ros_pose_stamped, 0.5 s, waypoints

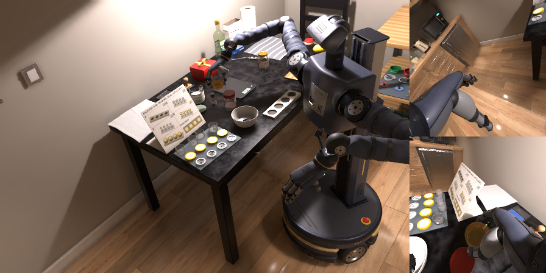R 414 -497 908, 11 45 -88, 97 -24 0, 56, tips 15 10 124, 21 81 125, 4 82 125, -13 76 122, -28 77 109. L 430 400 940, 0 0 -100, -99 17 0, 96, tips 15 12 123, 21 -106 124, 4 -106 125, -13 -107 122, -28 -104 102. Base. Camera 875 1123 1875, -16 -77 -61, -94 31 -15
right_pose: {position: {x: 0.4137, y: -0.4965, z: 0.9084}, orientation: {x: -0.763, y: -0.599, z: -0.191, w: 0.148}}
right_gripper: {position: 0.0563}
right_thumb: {thumb_x: 0.0151, thumb_y: 0.0103, thumb_z: 0.1242}
right_index: {index_x: 0.0212, index_y: 0.0813, index_z: 0.1252}
right_middle: {middle_x: 0.0036, middle_y: 0.0820, middle_z: 0.1253}
right_ring: {ring_x: -0.0127, ring_y: 0.0764, ring_z: 0.1216}
right_little: {little_x: -0.0277, little_y: 0.0771, little_z: 0.1092}
left_pose: {position: {x: 0.4304, y: 0.3996, z: 0.9405}, orientation: {x: 0.644, y: -0.765, z: 0.001, w: 0.000}}
left_gripper: {position: 0.0960}
left_thumb: {thumb_x: 0.0151, thumb_y: 0.0120, thumb_z: 0.1231}
left_index: {index_x: 0.0211, index_y: -0.1057, index_z: 0.1242}
left_middle: {middle_x: 0.0040, middle_y: -0.1062, middle_z: 0.1253}
left_ring: {ring_x: -0.0125, ring_y: -0.1069, ring_z: 0.1216}
left_little: {little_x: -0.0281, little_y: -0.1044, little_z: 0.1022}
base: {forward: 0.0000, left: 0.0000, turn_left: 0.000}

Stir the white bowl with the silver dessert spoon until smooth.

right_pose: {position: {x: 0.4064, y: -0.4401, z: 0.9077}, orientation: {x: -0.597, y: -0.765, z: -0.150, w: 0.189}}
right_gripper: {position: 0.0414}
right_thumb: {thumb_x: 0.0154, thumb_y: 0.0279, thumb_z: 0.1222}
right_index: {index_x: 0.0209, index_y: 0.0717, index_z: 0.1243}
right_middle: {middle_x: 0.0040, middle_y: 0.0742, middle_z: 0.1240}
right_ring: {ring_x: -0.0121, ring_y: 0.0755, ring_z: 0.1214}
right_little: {little_x: -0.0277, little_y: 0.0775, little_z: 0.1092}
left_pose: {position: {x: 0.4305, y: 0.4000, z: 0.9402}, orientation: {x: 0.644, y: -0.765, z: 0.001, w: 0.000}}
base: {forward: -0.0001, left: 0.0000, turn_left: 0.000}
